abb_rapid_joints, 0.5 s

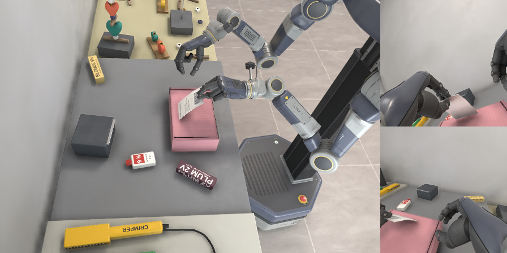R joints 29 23 -26 110 31 -73 28, 545 -137 141, 25 58 -78, 97 -18 18, 20, tips 15 29 124, 24 65 125, 6 64 125, -10 40 66, -22 39 59. L joints 11 13 -58 107 -61 -53 67, 533 2 166, 81 -8 -58, -58 -7 -81, 0, tips 15 -38 123, 24 -48 125, 7 -52 124, -10 -43 56, -22 -42 51. Torso joints 529. Base. Camera 788 624 888, -21 -56 -80, -97 22 10
T_ROB_R: MoveAbsJ [28.8,22.7,-25.8,109.7,31.4,-72.8,27.9], vmax, fine, tool0;
T_ROB_R: g_MoveTo 20.3;
T_ROB_R: Set_thumb [15.4,29.2,124.3];
T_ROB_R: Set_index [23.7,64.6,125.3];
T_ROB_R: Set_middle [6.3,64.5,125.2];
T_ROB_R: Set_ring [-9.5,40.1,66.1];
T_ROB_R: Set_little [-21.7,38.7,59.3];
T_ROB_L: MoveAbsJ [10.7,13.0,-57.7,107.1,-61.0,-53.0,67.4], vmax, fine, tool0;
T_ROB_L: g_MoveTo 0.0;
T_ROB_L: Set_thumb [14.8,-38.3,122.9];
T_ROB_L: Set_index [23.8,-47.7,124.7];
T_ROB_L: Set_middle [6.8,-51.6,124.3];
T_ROB_L: Set_ring [-10.0,-42.9,55.7];
T_ROB_L: Set_little [-21.8,-41.8,50.7];
Set_torso [529.0];
Set_base [0.0,0.0,0.0];

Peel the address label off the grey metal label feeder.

T_ROB_R: MoveAbsJ [27.8,23.4,-26.5,108.7,31.3,-72.5,27.4], vmax, fine, tool0;
T_ROB_R: g_MoveTo 20.0;
T_ROB_R: Set_thumb [15.6,29.2,124.5];
T_ROB_R: Set_index [23.7,64.5,125.3];
T_ROB_R: Set_middle [6.4,65.2,124.7];
T_ROB_R: Set_ring [-9.5,40.0,66.1];
T_ROB_R: Set_little [-21.5,38.7,59.3];
T_ROB_L: MoveAbsJ [10.9,6.4,-58.3,104.5,-71.7,-52.2,76.8], vmax, fine, tool0;
T_ROB_L: Set_thumb [16.0,-45.7,120.4];
T_ROB_L: Set_index [21.5,-41.4,121.9];
T_ROB_L: Set_middle [6.1,-48.1,122.6];
T_ROB_L: Set_ring [-10.1,-42.8,55.8];
T_ROB_L: Set_little [-21.4,-41.8,50.7];
Set_base [0.1,0.0,0.0];
